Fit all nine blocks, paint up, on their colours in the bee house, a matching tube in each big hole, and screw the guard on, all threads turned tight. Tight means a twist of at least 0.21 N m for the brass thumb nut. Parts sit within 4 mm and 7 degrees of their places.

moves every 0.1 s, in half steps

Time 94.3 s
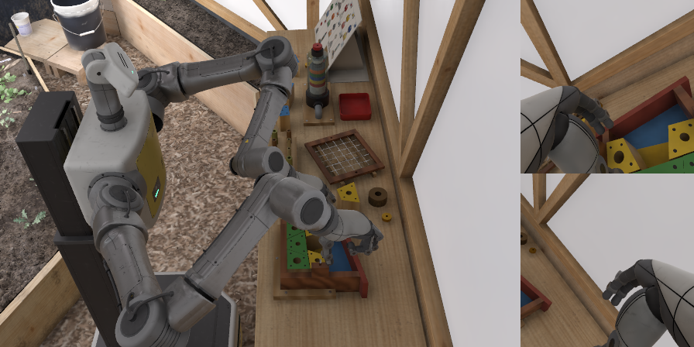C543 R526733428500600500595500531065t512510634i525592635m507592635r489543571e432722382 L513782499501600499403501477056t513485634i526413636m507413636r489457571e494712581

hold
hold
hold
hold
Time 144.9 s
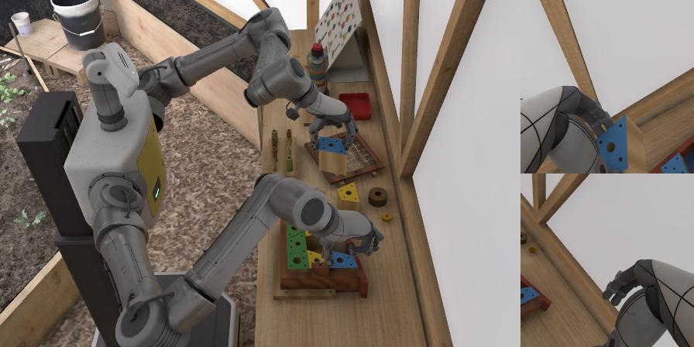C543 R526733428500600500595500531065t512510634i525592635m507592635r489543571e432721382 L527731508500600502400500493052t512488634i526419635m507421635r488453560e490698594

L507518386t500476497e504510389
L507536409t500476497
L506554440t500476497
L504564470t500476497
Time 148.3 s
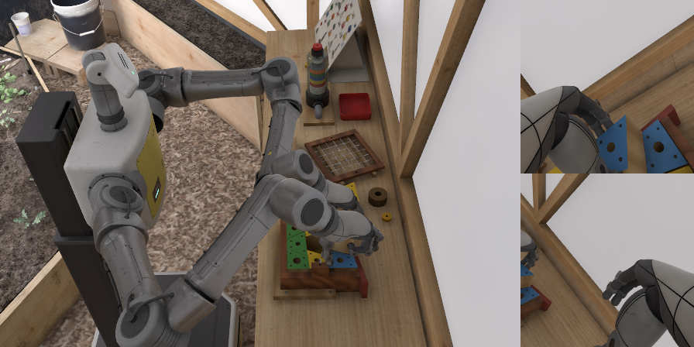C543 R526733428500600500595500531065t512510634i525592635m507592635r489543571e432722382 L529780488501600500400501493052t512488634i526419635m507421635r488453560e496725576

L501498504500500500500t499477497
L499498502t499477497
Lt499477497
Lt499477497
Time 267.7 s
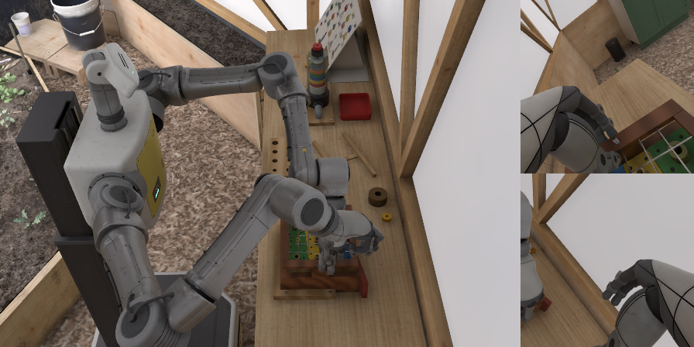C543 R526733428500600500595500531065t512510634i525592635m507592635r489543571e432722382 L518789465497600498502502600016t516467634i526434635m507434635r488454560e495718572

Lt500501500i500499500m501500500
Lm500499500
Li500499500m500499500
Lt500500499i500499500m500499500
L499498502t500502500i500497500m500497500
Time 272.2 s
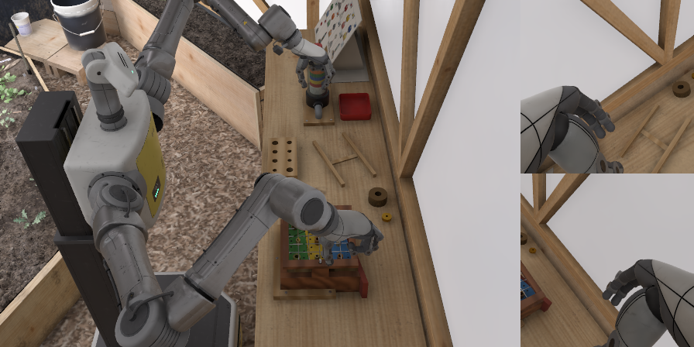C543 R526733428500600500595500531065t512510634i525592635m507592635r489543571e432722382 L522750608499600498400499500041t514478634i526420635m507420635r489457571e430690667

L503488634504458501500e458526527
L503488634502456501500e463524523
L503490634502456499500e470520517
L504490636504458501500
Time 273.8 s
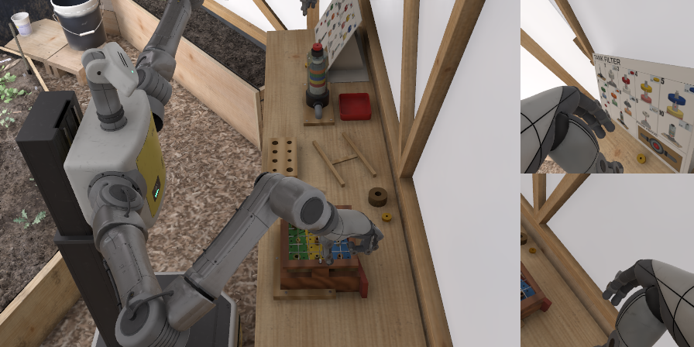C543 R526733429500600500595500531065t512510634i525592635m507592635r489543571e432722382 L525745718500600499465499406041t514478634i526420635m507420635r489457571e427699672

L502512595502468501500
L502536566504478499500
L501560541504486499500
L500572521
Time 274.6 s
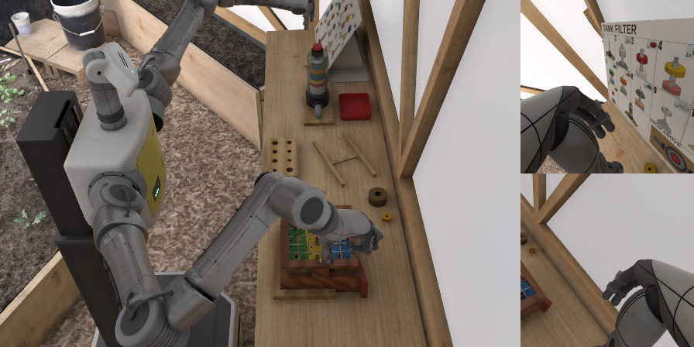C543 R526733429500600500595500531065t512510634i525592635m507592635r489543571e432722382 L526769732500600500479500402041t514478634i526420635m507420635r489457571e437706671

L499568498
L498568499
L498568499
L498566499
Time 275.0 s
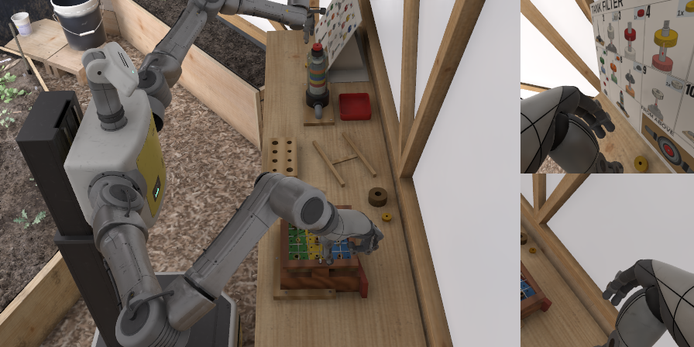C543 R526733429500600500595500531065t512510634i525592635m507592635r489543571e432722382 L526784732500600500479500402041t514478634i526420635m507420635r489457571e439711671

L498566499
L498566499
L498566499
L498558499
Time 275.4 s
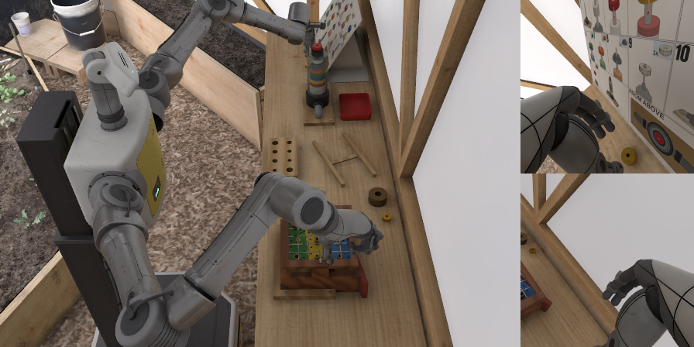C543 R526733429500600500595500531065t512510634i525592635m507592635r489543571e432722382 L526798732500600500479500402041t514478634i526420635m507420635r489457571e442716671

L498546499e523516491
L498524499e515510494
Le507504496
L496496499500498500500
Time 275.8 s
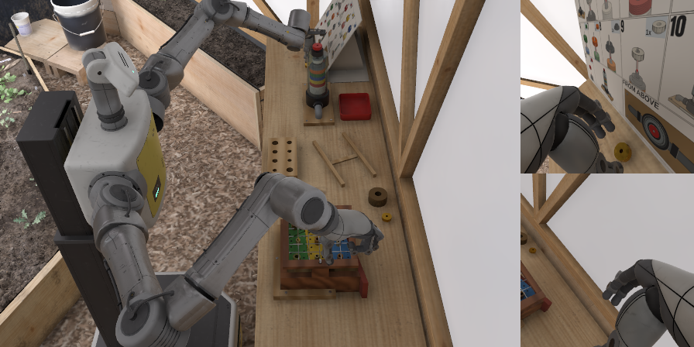C543 R526733429500600500595500531065t512510634i525592635m507592635r489543571e432722382 L526803732500600500479500402041t514478634i526420635m507420635r489457571e444718671

hold
hold
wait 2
L499496496
hold
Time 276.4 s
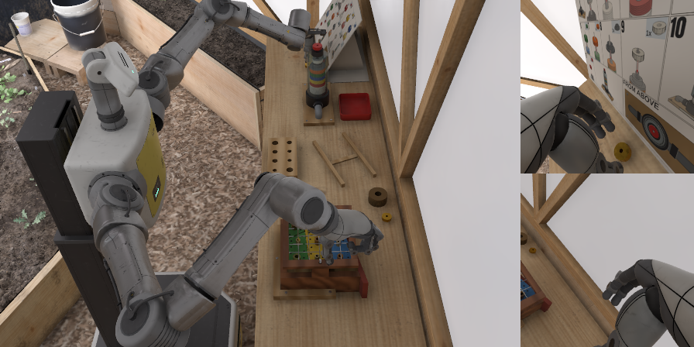C543 R526733429500600500595500531065t512510634i525592635m507592635r489543571e432722382 L526803732500600500480500402041t514478634i526420635m507420635r489457571e445718671

L499496496
hold
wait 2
L497512505
L499528511
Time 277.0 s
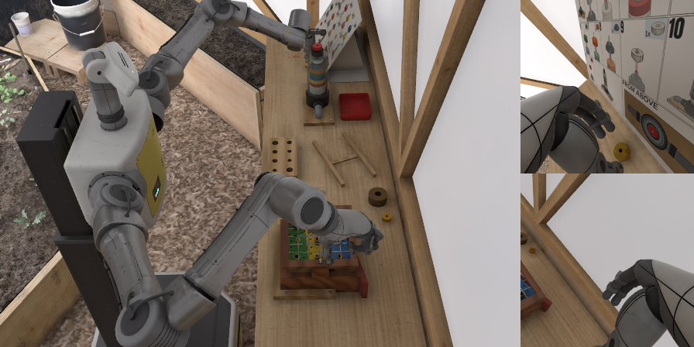C543 R526733429500600500595500531065t512510634i525592635m507592635r489543571e432722382 L526804732500600500480500402041t514478634i526420635m507420635r489457571e445719671

L499538511
L500536508
L497532503
L496524499
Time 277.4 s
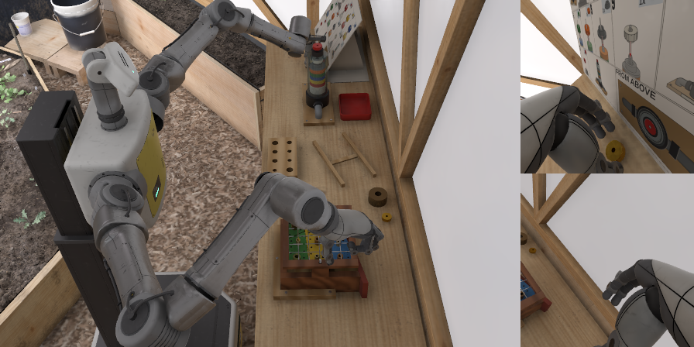C543 R526733429500600500595500531065t512510634i525592635m507592635r489543571e432722382 L526812734500600500480500402041t514478634i526420635m507420635r489457571e448724670

L498512499
hold
hold
hold
hold
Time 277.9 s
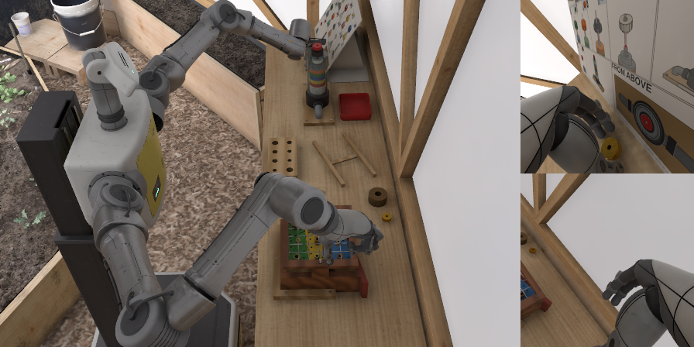C543 R526733429500600500595500531065t512510634i525592635m507592635r489543571e432722382 L526814734500600500480500402041t514478634i526420635m507420635r489457571e449725670

Le491518507
Le481532514
Le479536514
L498498499e484534511
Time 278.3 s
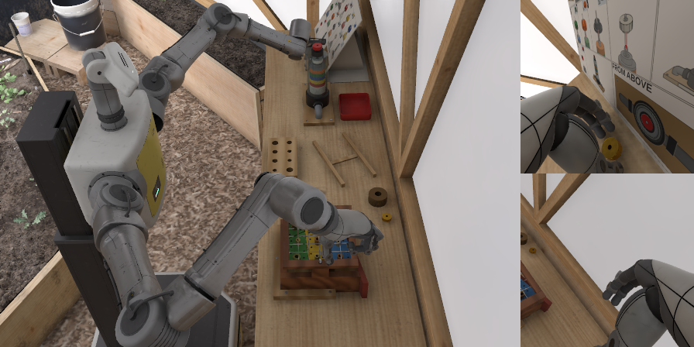C543 R526733429500600500595500531065t512510634i525592635m507592635r489543571e432722382 L526814734500600500480500402041t514478634i526420635m507420635r489457571e445730672

Le486536510
Le488534508
Le486536508
Le488538508
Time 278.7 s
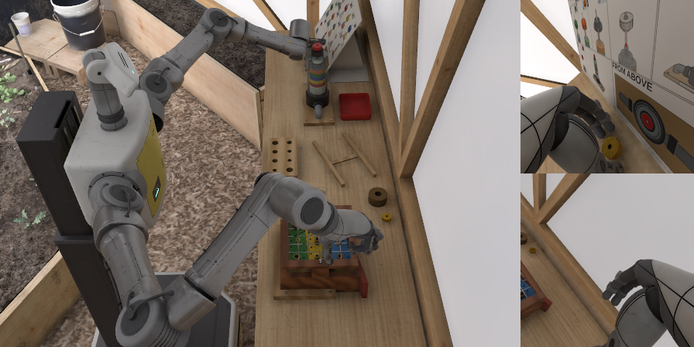C543 R526733429500600500595500531065t512510634i525592635m507592635r489543571e432722382 L526814734500600500480500402041t514478634i526420635m507420635r489457571e442735674

Re504502501 Le485550506
Le481570507
Le485566504
Le496550499
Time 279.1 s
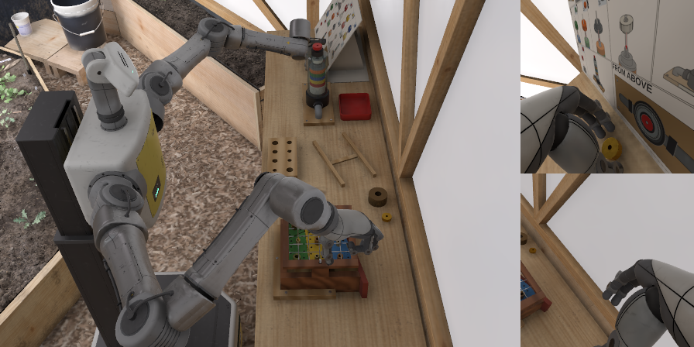C543 R526733429500600500595500531065t512510634i525592635m507592635r489543571e432722382 L526814734500600500480500402041t514478634i526420635m507420635r489457571e439744675

Le499546496
Le498552492
Le499552490
L498498499e502552487
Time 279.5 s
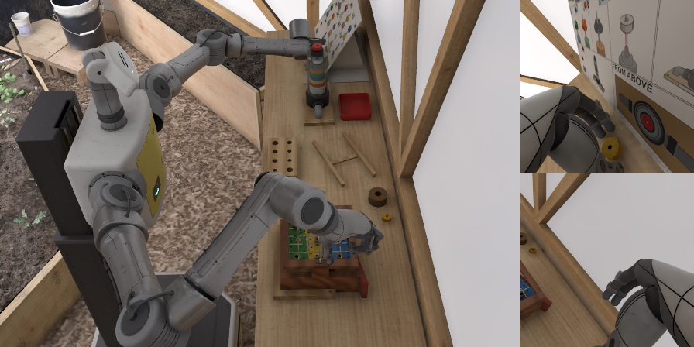C543 R526733429500600500595500531065t512510634i525592635m507592635r489543571e432722382 L526814734500600500480500402041t514478634i526420635m507420635r489457571e437754675

Le508552483
Le510542485
hold
L498498499
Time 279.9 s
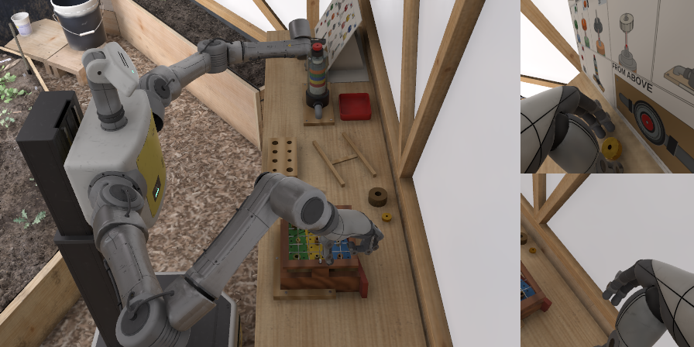C543 R526733429500600500595500531065t512510634i525592635m507592635r489543571e432722382 L526814734500600500480500402041t514478634i526420635m507420635r489457571e438761673

L498496499
hold
Lt500497500i500501500m500502500
Lt501494500i500505500m500505500
Lt501491500i500508500m500509500
Lt502490500i500510500m500510500
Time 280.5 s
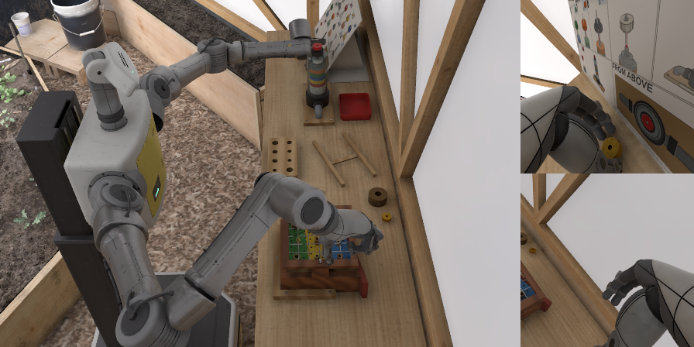C543 R526733429500600500595500531065t512510634i525592635m507592635r489543571e432722382 L526814734500600500480500402031t515472634i526425635m507425636r489457571e438761673

Lt501496500i500505500m500505500
Lt501497500i500505500m500505500
Lt500498499i499501500m500502499
Lt501492498i499503499m500504498r500500497
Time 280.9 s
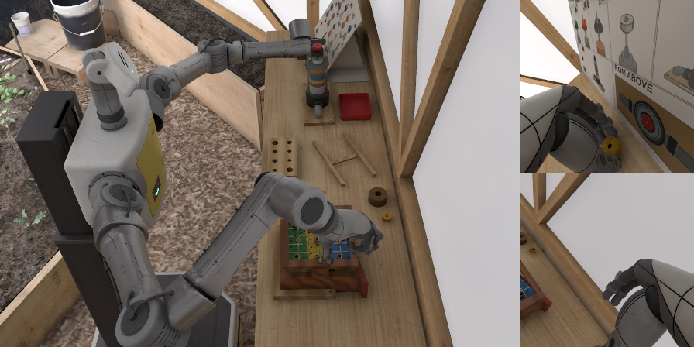C543 R526733429500600500595500531065t512510634i525592635m507592635r489543571e432722382 L526814734500600500480500402022t515469635i526431635m507431636r489457571e438761673

Lt501486496i499504498m500506497
Lt501486496i499505498r500500497
L498494499t500491498i499504499m500506498r500500497
L498474499t500492498r500500497
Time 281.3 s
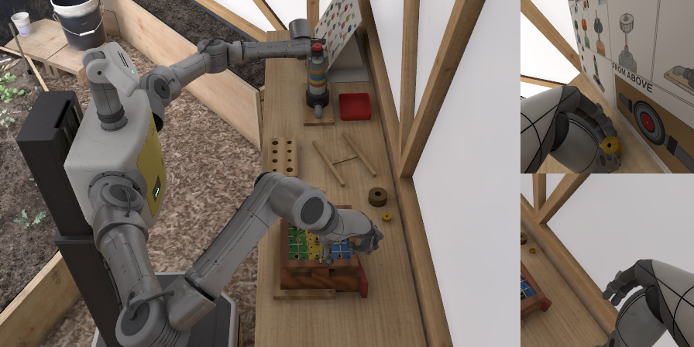C543 R526733429500600500595500531065t512510634i525592635m507592635r489543571e432722382 L526814734500600500480500402020t516467634i525431635m507430635r489456568e438761673

L498448499t500492498r500500497
L497420497t500491497r500499497
L497400497t500491497r500499497
L497392497t500490497i500504499r500499497
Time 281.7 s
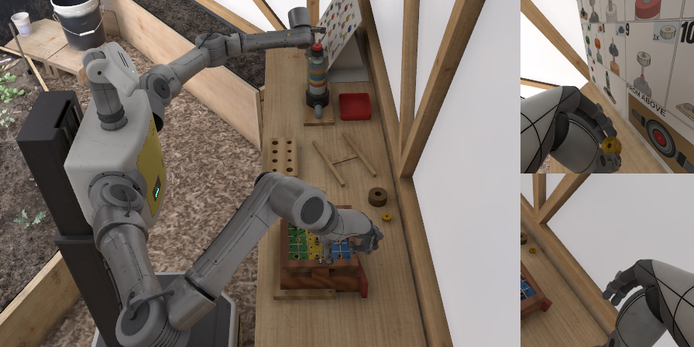C543 R526733429500600500595500531065t512510634i525592635m507592635r489543571e432722382 L526800734500600500480500402020t516468634i525432635m507431635r489456564e437755675

L498392499t500489497m499506498r500499497
L498394499t500487497i500505499m499507498
L496392499t500487497r500499499
L497394497t500487496m500508497r500499499e517450493
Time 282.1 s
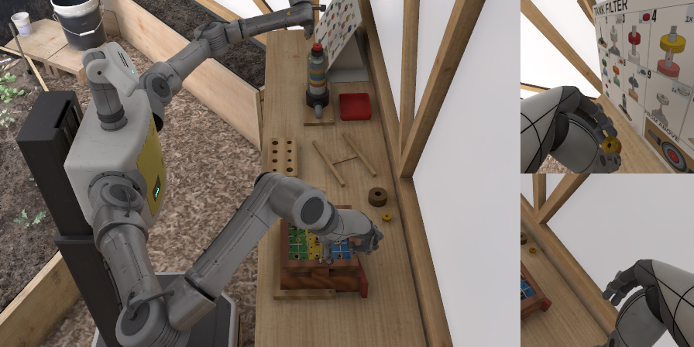C543 R526733429500600500595500531065t512510634i525592635m507592635r489543571e432722382 L526778734500600500480500402019t516467634i526432635m506430636r489455561e439746675

L497394497t500487497
L497394488500502500500t500488497
L495400474500506500500t500488497
L494422450500514500500t500487496
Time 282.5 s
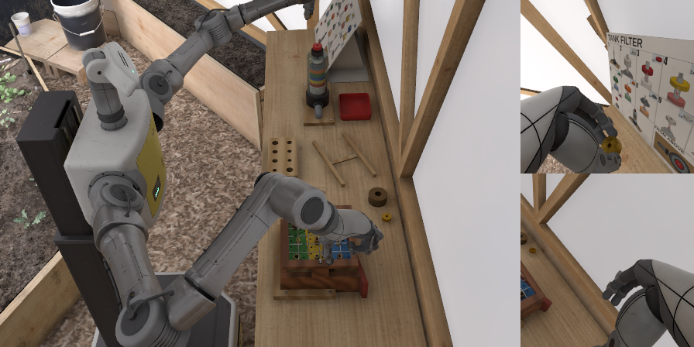C543 R526733429500600500595500531065t512510634i525592635m507592635r489543571e432722382 L526757732500600500478500402019t516467634i526432635m507431636r489454560e442736674

L493446423500520500500t500487496
L491468396500528500500t500487496
L492480377500534500500t500487496i499505498e447494519
L491488367498536501500t500488496e454488515
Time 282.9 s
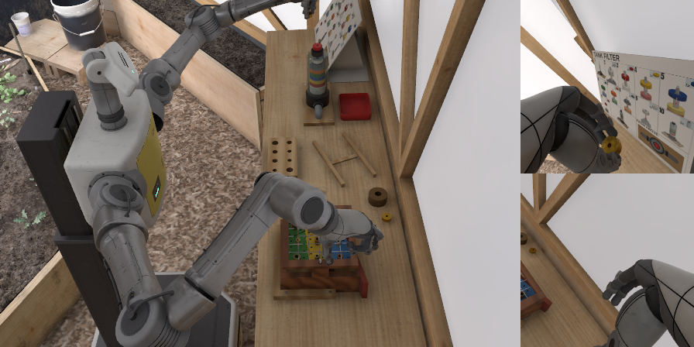C543 R526733429500600500595500531065t512510634i525592635m507592635r489543571e432722382 L525749712501600501460501408019t516467634i526432635m507431636r489454560e432733678

Re507500502 L490488363498536501500t500488497
L492486363498536501500t500487497i499505499e481494506
Re500494500 L493488365496536501500t500487496
L493492365496536501500t500487496
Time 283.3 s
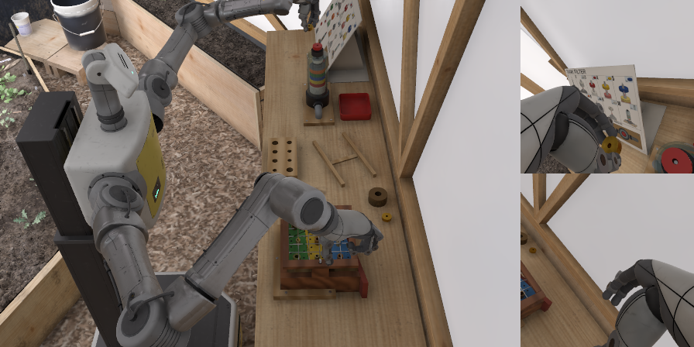C543 R526733429500600500595500531065t512510634i525592635m507592635r489543571e432722382 L524746688501600502441502419019t516467634i526432635m507431635r489454560e426731680

L493486367496538501500t499487496
L491490365496538501500t499487496
L491488365498536501500t499487496
L493488365498536501500t499487496e540504487
